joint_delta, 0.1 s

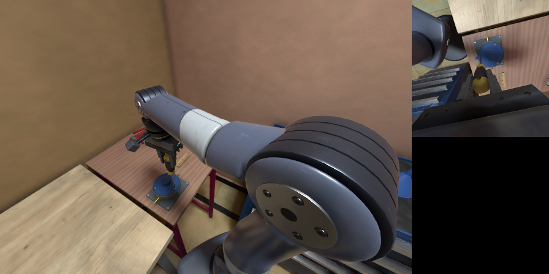R joints -20 4 89 0 87 -112, 372 112 230, 2 0 -100, 74 67 1, 31. Torso joints 476. Base. Camera 18 120 612, 71 -30 -64, -39 -92 0

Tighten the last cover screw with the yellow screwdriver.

R498501503499498801491
